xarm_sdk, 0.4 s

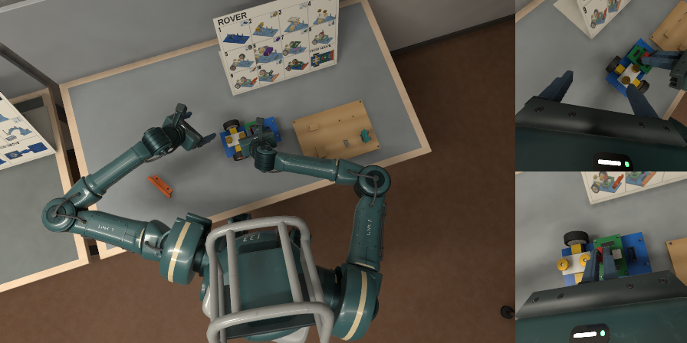R 452 172 905, 52 38 -77, 59 -81 0, 9. L 402 330 973, 56 -25 -79, -41 -91 0, 97. Base. Camera 143 56 2008, 16 5 -99, 30 -95 0
right.set_servo_cartesian([452.0, 171.7, 905.0, 179.9, -39.9, 36.0])
right.set_gripper_position(69)
left.set_servo_cartesian([402.1, 329.7, 972.9, -179.9, -38.2, -24.2])
left.set_gripper_position(749)
base.move(0.0, 0.0, 0.0)

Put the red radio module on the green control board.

right.set_servo_cartesian([452.7, 170.9, 897.3, 179.9, -39.7, 36.0])
right.set_gripper_position(0)
left.set_servo_cartesian([402.6, 329.9, 972.5, -180.0, -38.1, -24.2])
base.move(0.2, 0.1, 0.0)
